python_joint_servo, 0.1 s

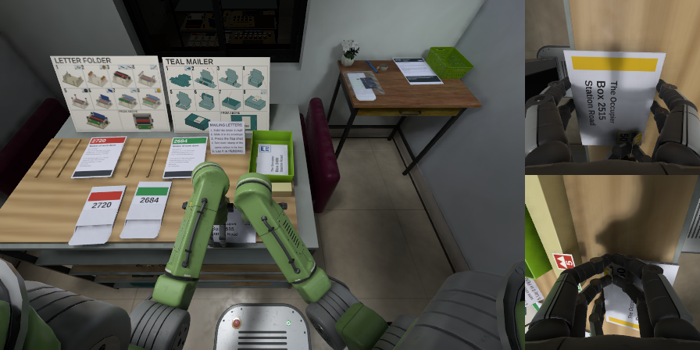R joints -39 -9 30 100 42 -137 -93, 425 28 53, 29 3 -96, -96 1 -29, 0, tips 18 -7 146, 18 6 146, -18 5 147, -18 -8 146. L joints -14 -38 73 74 51 -140 -113, 393 138 33, 0 6 -100, 100 0 0, 115, tips 18 67 147, 18 -64 147, -18 -64 147, -18 66 147. Torso joints 737. Base. Head 0 55. Camera 104 1 723, 57 0 -82, 0 -100 0
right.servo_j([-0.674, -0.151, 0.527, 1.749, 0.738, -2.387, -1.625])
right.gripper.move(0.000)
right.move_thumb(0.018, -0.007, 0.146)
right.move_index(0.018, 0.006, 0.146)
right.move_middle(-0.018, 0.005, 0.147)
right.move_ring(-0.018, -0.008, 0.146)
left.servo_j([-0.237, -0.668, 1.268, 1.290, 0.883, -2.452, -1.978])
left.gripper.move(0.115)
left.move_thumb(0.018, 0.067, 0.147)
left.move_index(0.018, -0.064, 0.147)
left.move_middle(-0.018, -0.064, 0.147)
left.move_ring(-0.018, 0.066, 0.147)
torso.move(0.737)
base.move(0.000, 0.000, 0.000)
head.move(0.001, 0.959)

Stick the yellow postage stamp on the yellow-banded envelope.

right.servo_j([-0.606, -0.111, 0.648, 1.548, 1.021, -2.598, -1.488])
right.move_thumb(0.018, -0.004, 0.144)
right.move_index(0.018, 0.003, 0.145)
right.move_middle(-0.018, 0.000, 0.144)
right.move_ring(-0.018, -0.004, 0.145)
left.servo_j([-0.237, -0.670, 1.269, 1.291, 0.884, -2.452, -1.978])
left.gripper.move(0.099)
left.move_thumb(0.018, 0.052, 0.150)
left.move_index(0.018, -0.043, 0.150)
left.move_middle(-0.018, -0.037, 0.149)
left.move_ring(-0.018, 0.041, 0.150)
